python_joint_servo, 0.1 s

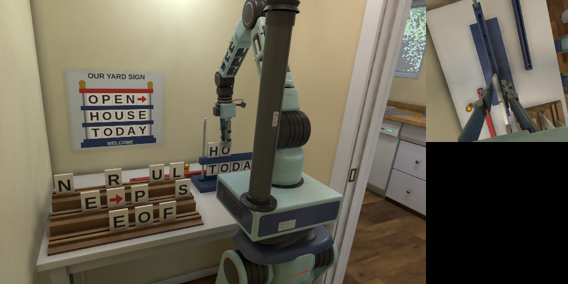R joints -2 25 -5 109 -5 46 -91, 486 -52 205, 0 -10 -99, -100 -1 0, 24. Torso joints 433. Base. Camera -571 482 572, 87 -39 -30, -39 -92 6
arm.servo_j([-0.027, 0.431, -0.096, 1.903, -0.084, 0.808, -1.582])
arm.gripper.move(0.024)
torso.move(0.433)
base.move(0.000, 0.000, 0.000)

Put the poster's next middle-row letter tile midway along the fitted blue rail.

arm.servo_j([-0.027, 0.410, -0.095, 1.897, -0.085, 0.835, -1.583])
